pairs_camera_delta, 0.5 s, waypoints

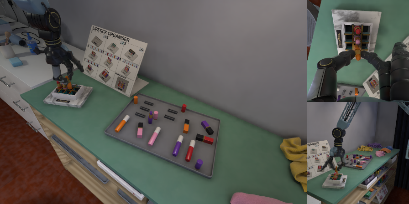R -426 -115 806, -6 71 70, 13 -69 72, 11, tips 0 -19 175, 30 101 174, 0 16 178, -30 95 176. Camera 581, 8 -76 -65

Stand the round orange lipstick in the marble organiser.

position x=-3 y=+25 z=+22 rotation rx=+0.1 ry=+0.0 rz=+0.0 grip=-11 thumb thumb_x=+0 thumb_y=+8 thumb_z=-3 index index_x=+0 index_y=+6 index_z=-5 middle middle_x=+0 middle_y=-14 middle_z=-5 ring ring_x=+0 ring_y=+0 ring_z=+0
